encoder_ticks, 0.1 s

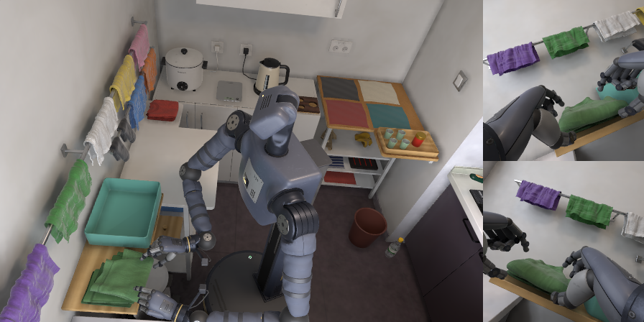R joints 37 13 -93 95 -57 -92 112, 509 31 150, 84 9 -54, 54 -23 81, 37, tips 15 11 125, 15 82 126, 7 43 74, -10 40 66, -22 39 59. L joints 8 38 -30 92 -18 21 68, 554 139 150, 53 -67 -53, -54 23 -81, 38, tips 15 -10 124, 15 -83 125, 7 -43 74, -10 -40 66, -21 -39 60. Torso joints 849. Base. Camera 527 678 1370, -32 -61 -73, -92 37 9
2464,2197,990,3128,1400,1002,3321,37,15,11,125,15,82,126,7,43,74,-10,40,66,-22,39,59,2139,2478,1709,3098,1848,2287,2818,38,15,-10,124,15,-83,125,7,-43,74,-10,-40,66,-21,-39,60,849,0,0,2048

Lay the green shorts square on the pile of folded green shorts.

2461,2193,990,3121,1395,997,3324,38,15,11,125,15,82,126,6,43,73,-10,40,66,-21,39,59,2147,2481,1701,3089,1848,2299,2823,38,15,-10,124,15,-83,125,6,-43,74,-10,-40,66,-21,-39,60,849,0,0,2048
